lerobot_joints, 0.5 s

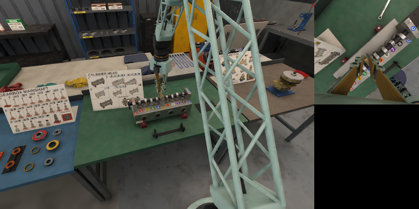R joints 4 40 100 0 40 -134, 819 -55 1013, 0 0 -100, -77 -64 0, 19. Torso joints 186. Base. Head -16 43. Camera 60 187 1621, 70 -20 -68, -28 -96 0
{"j1.pos": 4.0, "j2.pos": 40.2, "j3.pos": 99.6, "j4.pos": 0.0, "j5.pos": 40.3, "j6.pos": -133.8, "grip.pos": 11, "t1.pos": 186.3, "forward.pos": 0.0, "left.pos": 0.0, "turn_left.pos": 0.0, "pan.pos": -16.0, "tilt.pos": 43.1}

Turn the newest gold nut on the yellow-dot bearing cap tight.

{"j1.pos": 4.0, "j2.pos": 40.2, "j3.pos": 99.7, "j4.pos": 0.0, "j5.pos": 40.3, "j6.pos": -147.4, "grip.pos": 0, "t1.pos": 186.3, "forward.pos": 0.0, "left.pos": 0.1, "turn_left.pos": 0.0, "pan.pos": -16.0, "tilt.pos": 43.1}
